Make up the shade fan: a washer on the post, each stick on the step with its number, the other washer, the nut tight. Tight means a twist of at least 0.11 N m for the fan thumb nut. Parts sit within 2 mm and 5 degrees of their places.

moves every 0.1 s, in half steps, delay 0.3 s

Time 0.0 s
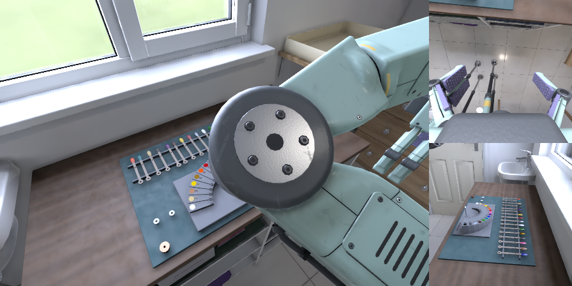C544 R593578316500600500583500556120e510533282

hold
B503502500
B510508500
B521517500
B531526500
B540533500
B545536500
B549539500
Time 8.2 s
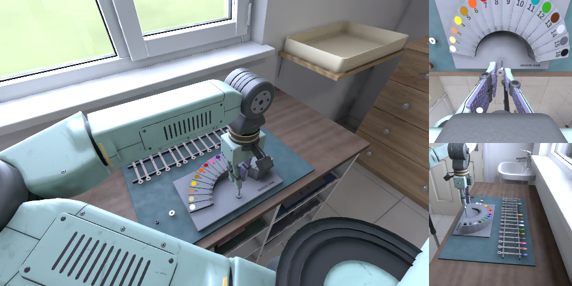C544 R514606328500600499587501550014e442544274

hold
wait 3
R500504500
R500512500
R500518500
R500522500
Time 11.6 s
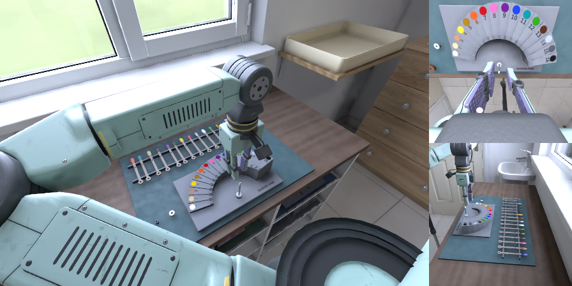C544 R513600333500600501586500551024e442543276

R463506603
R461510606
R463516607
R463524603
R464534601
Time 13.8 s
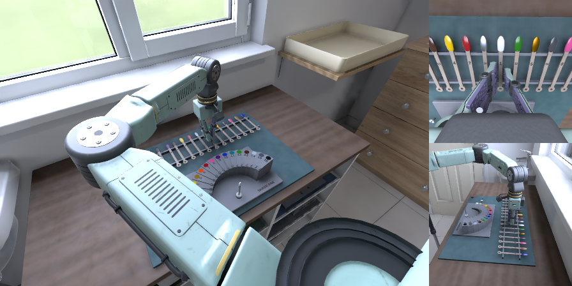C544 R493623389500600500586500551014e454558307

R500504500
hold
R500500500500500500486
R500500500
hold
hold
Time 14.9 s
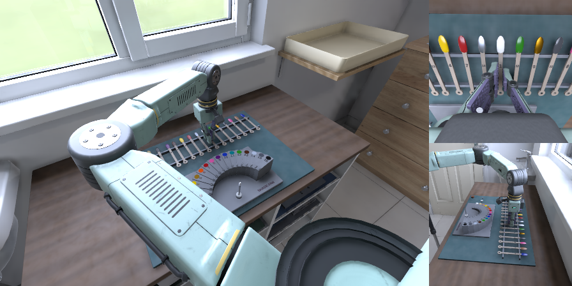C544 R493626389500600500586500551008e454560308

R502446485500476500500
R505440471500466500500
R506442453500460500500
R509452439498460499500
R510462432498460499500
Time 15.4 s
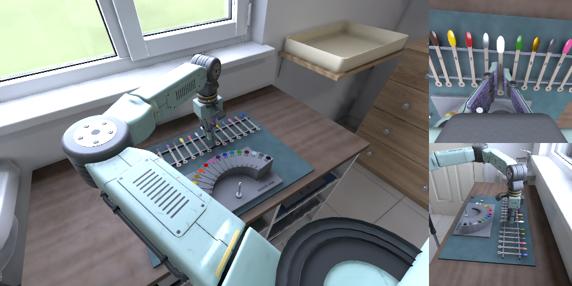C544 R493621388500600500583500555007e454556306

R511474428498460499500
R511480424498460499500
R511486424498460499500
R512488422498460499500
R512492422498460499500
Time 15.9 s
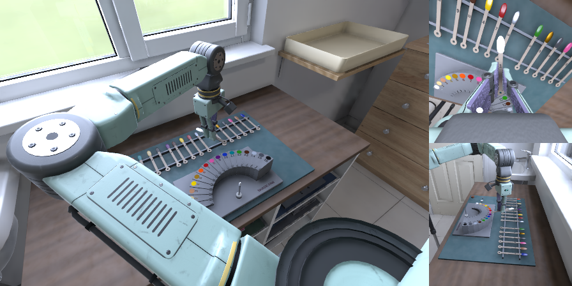C544 R495608374500600501559500581007e448548295

R513494420498460499500
R511496419498458499500
R511500419498460499500
R512500422498460499500
R512502422498460499500
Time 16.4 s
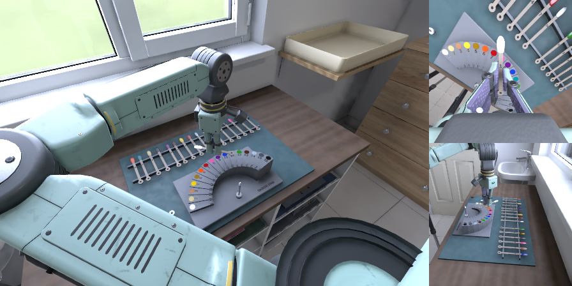C544 R498605352499600501523499597007e444542280

R511504424498460499500
R510506430498464499500e490510448
R508508445498472499500e487528463
R505512471498486499500e490526485
R503514490498494499500
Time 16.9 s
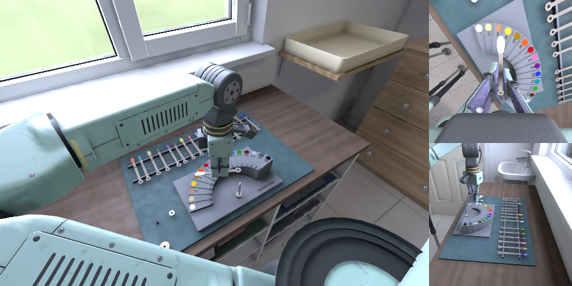C544 R501605334500600500490500600007e442537264

R501512498500498500500
R500508500
hold
hold
hold
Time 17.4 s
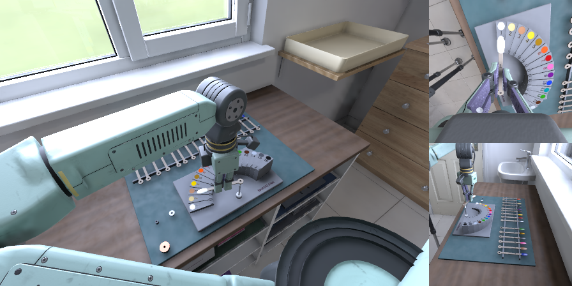C544 R502607324500600499473501596007e440542259

hold
hold
hold
R502502501
R502508501
R500512500
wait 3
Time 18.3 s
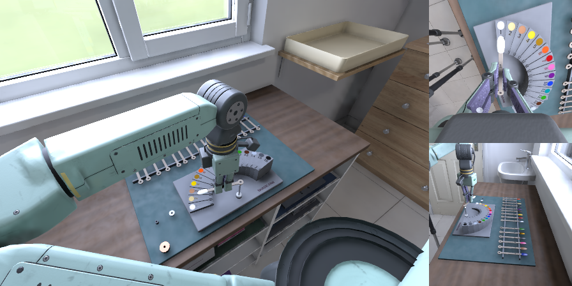C544 R502609324500600500473500596007e440542259

hold
R499508502
R499520502
R500536500
R500546500
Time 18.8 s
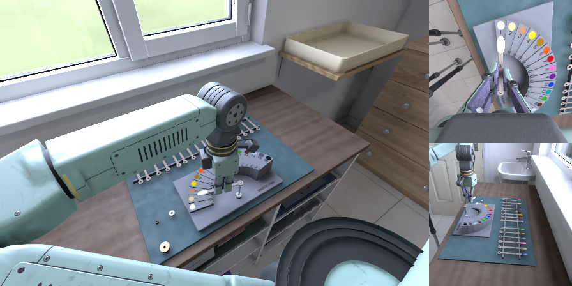C544 R502610324500600500473500596007e440542259

R500548500
R500544500
R500530500
R500518500
R500508500
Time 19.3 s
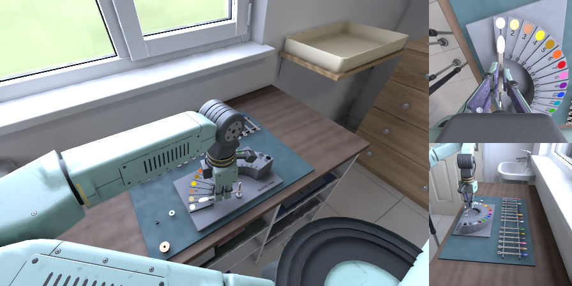C544 R502620324500600500473500596007e439546261

hold
hold
R500500500500500500510
R500500500500500500507
hold
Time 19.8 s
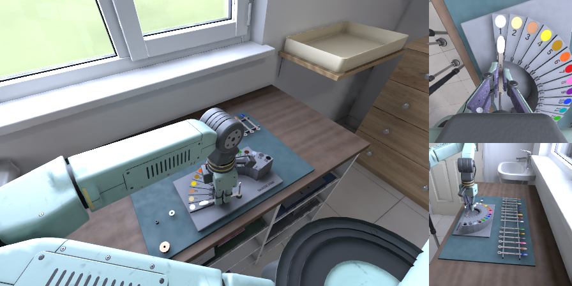C544 R502624324500600500473500596007e439548262

hold
R500498500
R500490500500502500500
R497478501500506500500
R482466511500518500500
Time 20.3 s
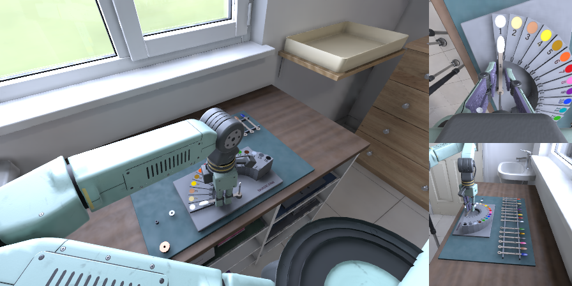C544 R502624324500600500473500596017e439548262

R464460523500530500500
R446466534500536500500
R437476538500540500500
R433486542500540500500
R433490542500540500500
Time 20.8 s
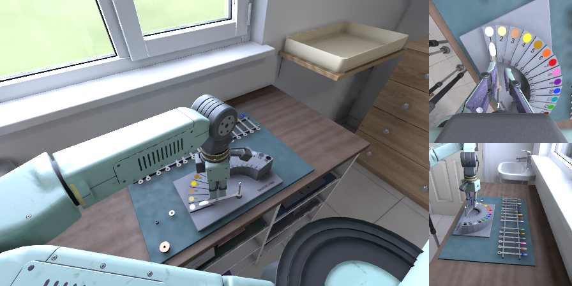C544 R499617326500600500485500599015e439547260

R433494542499540502500
R433496542501542503500
R433498542502542501500
R433500542500540500500
R432502544500540500500
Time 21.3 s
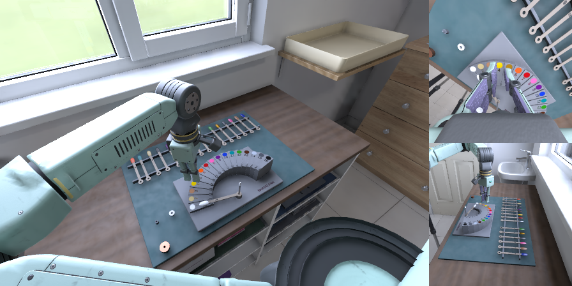C544 R482613337501600500520500598015e438550258

R432504544501540503500
R433506542502540501500
R433508542502542501500
R433512542502542501500
R436516540501540503500
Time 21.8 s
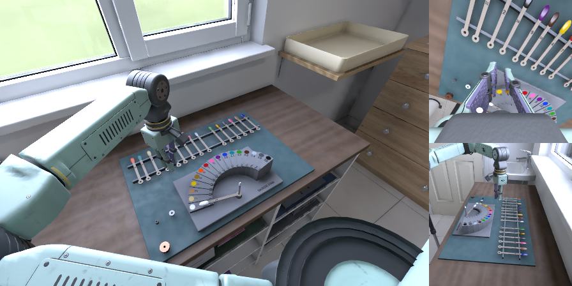C544 R462613349500600499557500582015e437554262

R446526534501538503500
R456536530502534501500
R474534518502522501500
R490524506
R500512500501502503500
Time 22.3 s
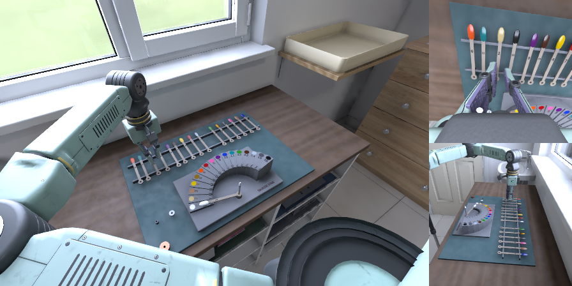C544 R448617359500600499580500559015e438558269

hold
hold
hold
hold
R500508500500502500500
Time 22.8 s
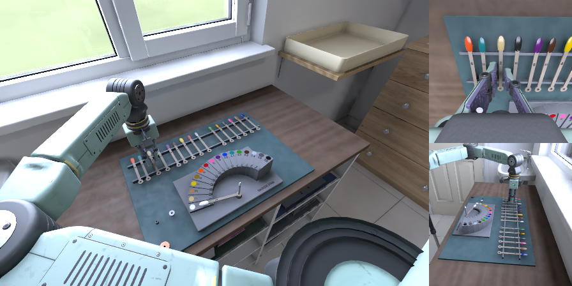C544 R444622361500600500586500551015e438561271

R500516500
R502520501
R502516501
R500510500
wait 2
R500500500500500500486
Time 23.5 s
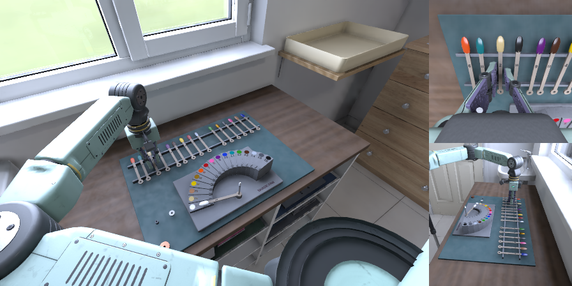C544 R445626361500600500586500550015e438563271

hold
hold
hold
hold
hold
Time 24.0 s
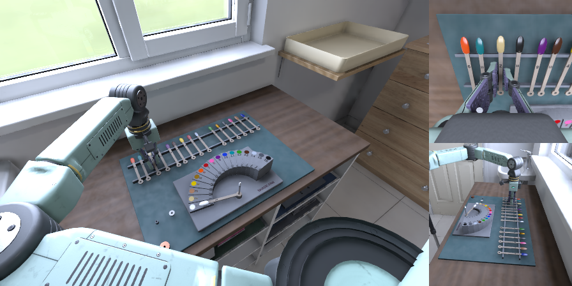C544 R444626361500600500586500550009e438563271

R500498500
R500488500500498500500
R503472499500494500500
R511452492500482500500
R524436486500470500500
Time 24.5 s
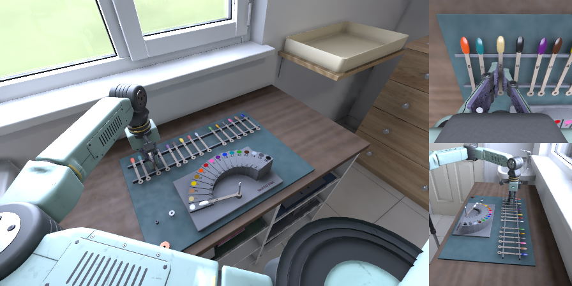C544 R444626361500600500586500550007e438563271

R541436475500464500500
R558444466500462500500
R569458459498460499500
R576466455499460497500
R577478454499460497500
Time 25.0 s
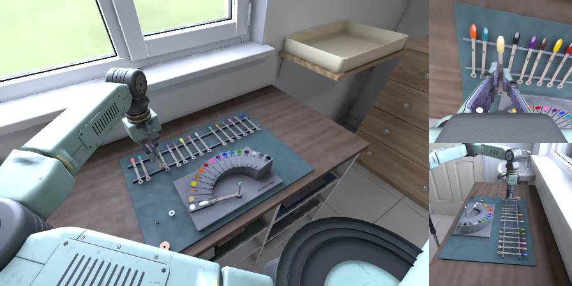C544 R449614358499600500576500566007e438556268

R577484454499460497500
R580490451498460499500
R582494452498460499500
R581496454499460497500
R581498454499460497500
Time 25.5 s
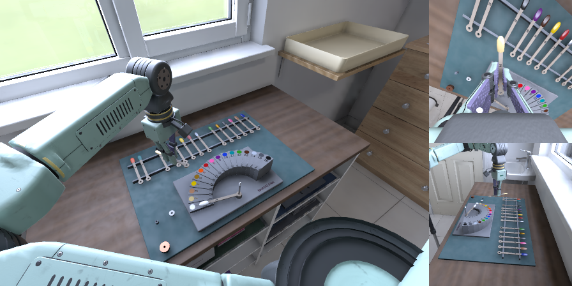C544 R466606348499600501551500586007e438549261

R580500451499460497500
R579502453499462497500
R572506458500464500500
R562508464500470500500
R538512478499480497500
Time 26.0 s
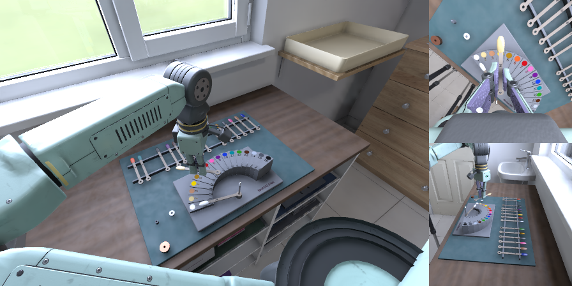C544 R489605334500600500514500599007e440542258

R519514490499490497500
R505512498
R502508501
R500506500
hold
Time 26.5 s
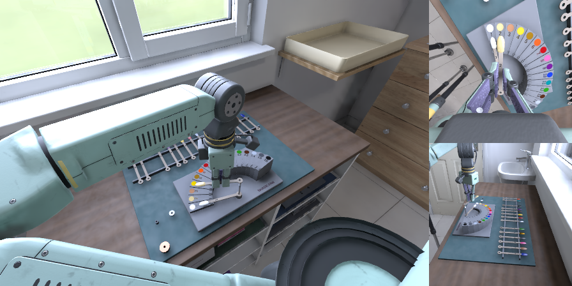C544 R501607326500600500491500600007e441538260

hold
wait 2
R500504500
R500512500
R500522500
R500532500
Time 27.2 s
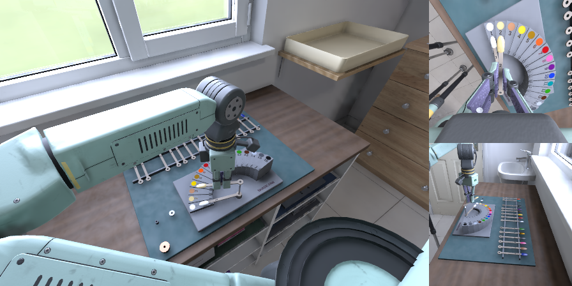C544 R502608326500600500491500600007e441539260

R500546500
R500556500
R500548500
R500530500
R500514500
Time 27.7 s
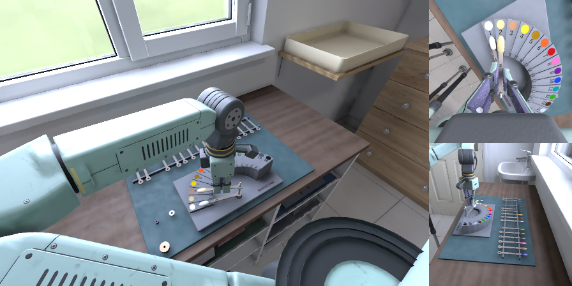C544 R502615326500600500491500600007e440541261

hold
hold
hold
R500498500500500500510
R500500500500500500507
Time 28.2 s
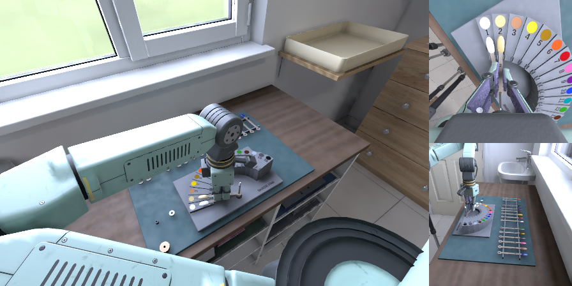C544 R502623326500600500491500600007e440545263

hold
hold
R500494500
R500482500500502500500
R503468511500508500500
R509456533500518500500
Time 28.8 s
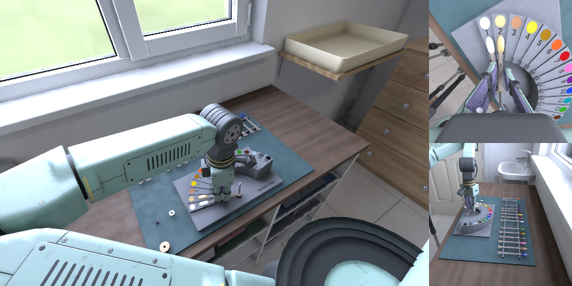C544 R502623326500600500491500600015e440545263

R518456558500526500500
R526462584500534500500
R530474597500536500500
R532484603500538500500
R531490604500538500500
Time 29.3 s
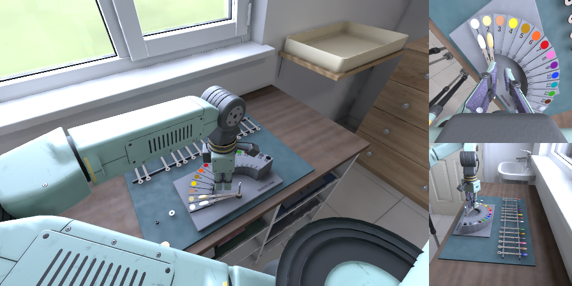C544 R503615331500600500500500600015e441542268

R532494603500536500500
R533496604502536501500
R533500605502538501500
R531502604503538499500
R530504602503536499500
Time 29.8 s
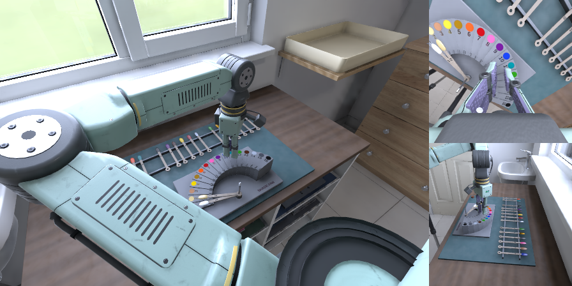C544 R511610356500600499532501595015e449543294

R530508602502536501500
R532512603502538501500
R530520602503538499500
R527528598504536500500
R524538584504532500500
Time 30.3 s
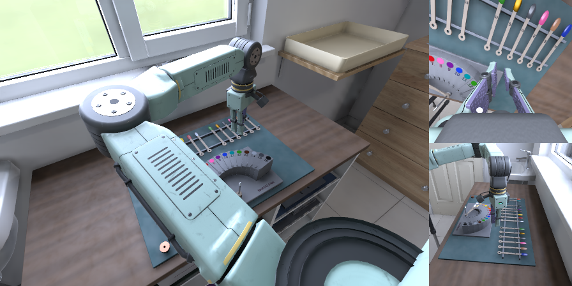C544 R520610386500600499564501577015e464548316

R518546558503528502500
R507544532502518501500
R502532513502510501500
R498520503
R500508500503500499500
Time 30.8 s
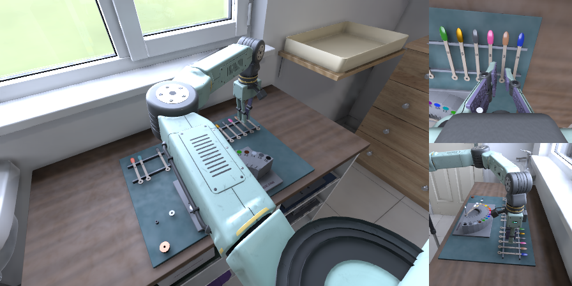C544 R527618408500600499584500554015e480556331

hold
hold
hold
hold
R498508499
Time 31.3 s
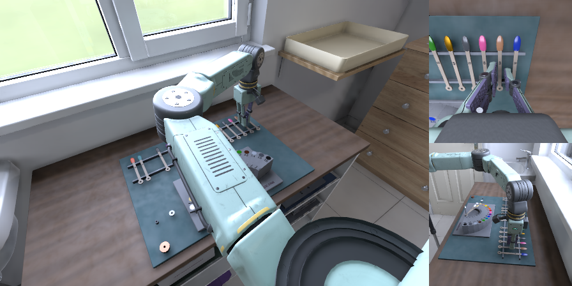C544 R528623409500600500586500550015e481559332

R497516498
R497520498
R499516502
hold
hold
hold
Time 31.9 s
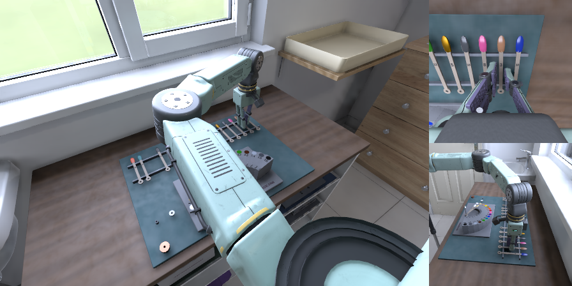C544 R527625409500600500586500551015e481560332

R501500498500500500486
hold
hold
hold
hold
hold
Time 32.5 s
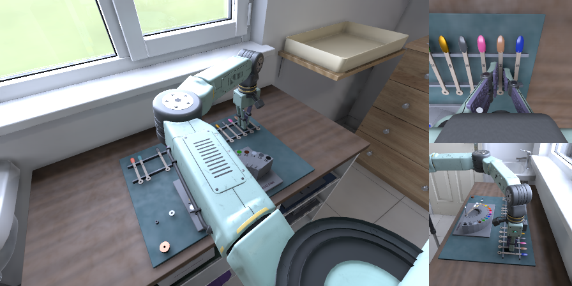C544 R527626409500600500586500551008e481560332

R498492499
R498480499500498500500
R496460491500490500500
R492438473500480500500
R484428447500472500500
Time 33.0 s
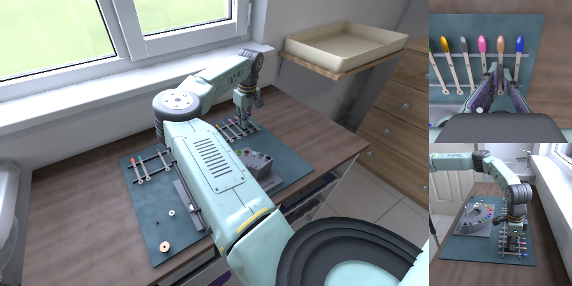C544 R527625409500600500586500551007e481560332

R474436419498468499500
R470454403498466499500
R467466392497464501500
R466476389497466501500
R465482386497464498500
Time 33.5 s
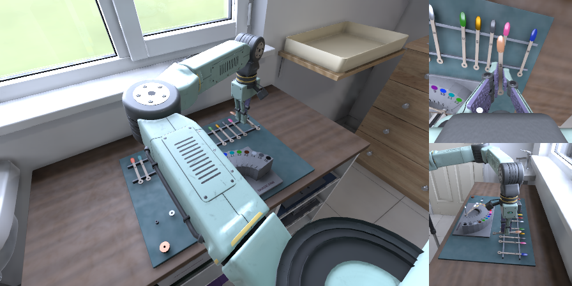C544 R523610397500600501574499568007e472551324

R466488389497466498500
R466492389497466498500
R465496386497464501500
R465498386497464501500
R466502389498466499500
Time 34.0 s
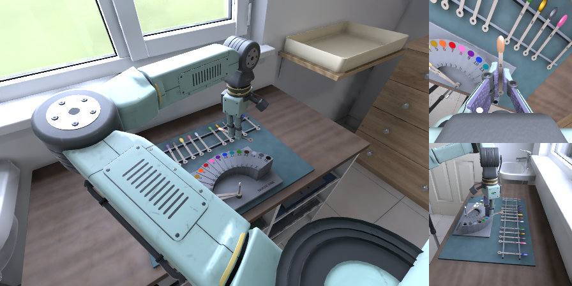C544 R514605368500600501549499587007e455544303

R464502388498466499500
R467504396498468499500
R473506414497472501500
R483510440496480500500
R492512470498490499500
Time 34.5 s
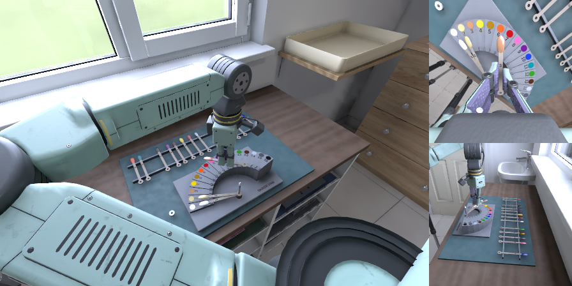C544 R505605339500600501520499598007e444540277

R495514488498496499500
R497512496
R500508500
hold
hold
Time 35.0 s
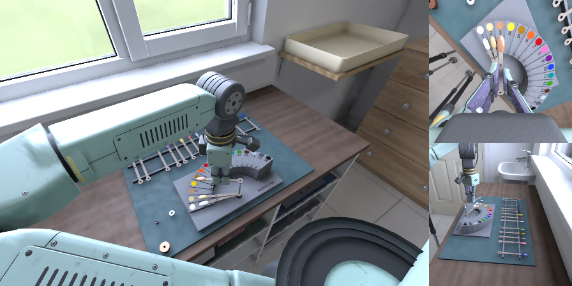C544 R502607329500600500508500600007e441540262

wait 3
R500506500
R500512500
R501522498
R500530500
R500544500
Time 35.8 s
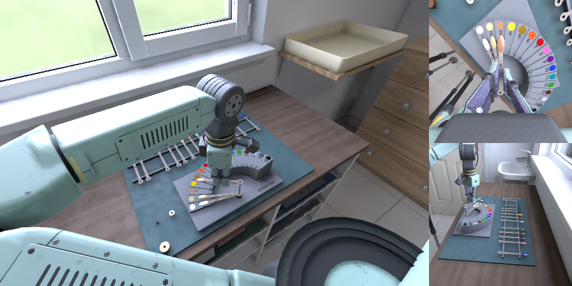C544 R502609329500600500508500600007e441540263

R500554500
R500546500
R500528500
R500512500
hold
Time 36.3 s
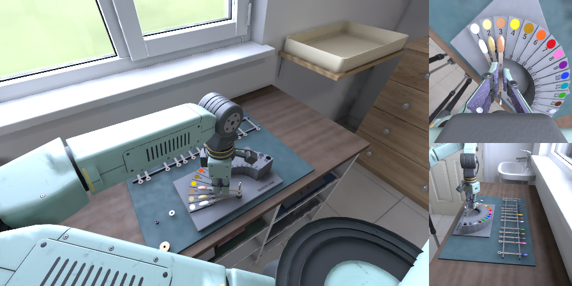C544 R502619329500600499508501600007e440544265

hold
hold
R500500500500500500510
R500500500500500500507
hold
hold
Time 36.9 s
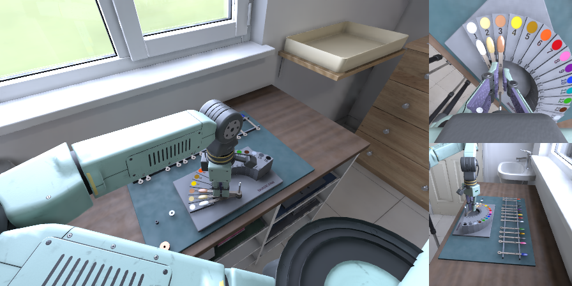C544 R502622329500600500508500600007e439546265

R500494500
R500482500500502500500
R493470512500510500500
R481462530500522500500
R470462550500532500500
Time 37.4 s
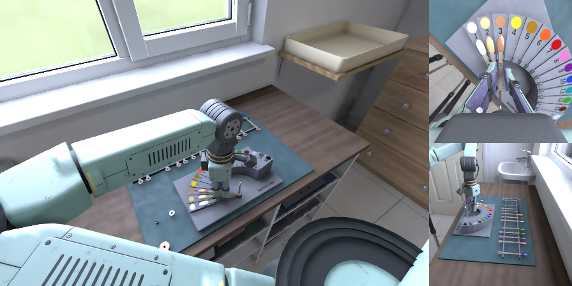C544 R502621329500600500508500600015e439546265

R459472564500538500500
R454484573500540500500
R452492576500540500500
R452496576502538501500
R451498578502538501500
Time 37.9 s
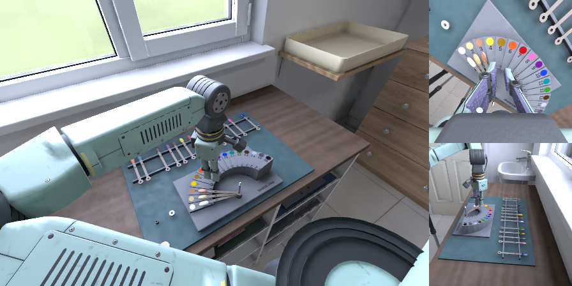C544 R495613340500600500532500595015e440545267

R452502576502540501500
R451506578502540501500
R452512576502540501500
R452518576502540501500
R459528564501536503500
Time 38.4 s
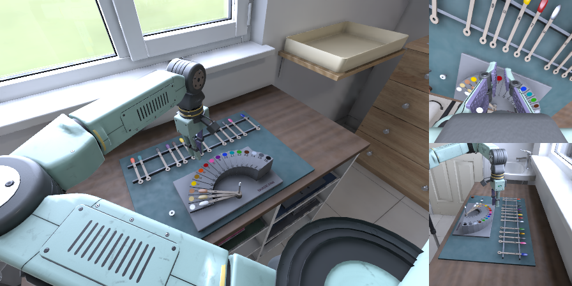C544 R483612360501600500563500578015e441550278

R470540550501532503500
R482542531502524501500
R492532514502514501500
R498518503
R500508500
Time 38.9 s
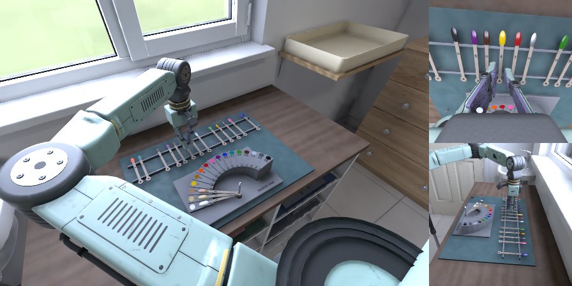C544 R473619376500600499585500553015e444556290

hold
hold
hold
hold
R500508500
R500516500
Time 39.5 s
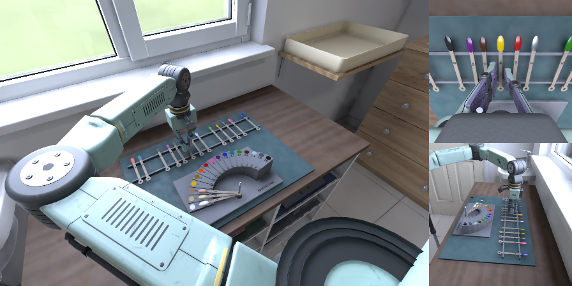C544 R472623377500600500586500550015e445558291

R500518500
R500516500
hold
hold
hold
R500500500500500500486
